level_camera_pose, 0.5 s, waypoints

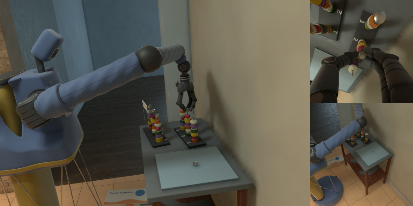R 149 536 1501, 1 100 -1, 85 0 53, 12, tips 0 -19 175, 15 14 177, -15 17 178. Base. Camera 736, -3 31 95, 100 9 0
R537634625501600499585500553012t500500500i500500500m500500500 B500500500

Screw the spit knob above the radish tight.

R537634625501600499598499519000t500514494i500491497m500484494
